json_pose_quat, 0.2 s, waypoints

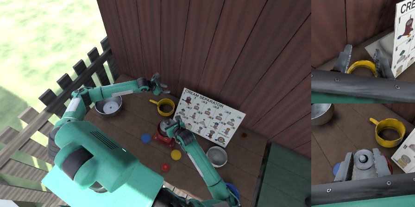R 504 2 242, 41 71 -58, 87 -50 0, 37. L 737 134 230, 62 -54 -57, -66 -75 0, 43. Base. Camera 66 -189 1227, 45 28 -85, 51 -86 -2
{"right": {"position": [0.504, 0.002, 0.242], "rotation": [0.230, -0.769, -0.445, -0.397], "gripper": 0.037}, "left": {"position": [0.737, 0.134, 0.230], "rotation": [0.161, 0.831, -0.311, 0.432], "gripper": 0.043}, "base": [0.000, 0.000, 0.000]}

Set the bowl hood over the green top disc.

{"right": {"position": [0.503, 0.002, 0.233], "gripper": 0.000}}
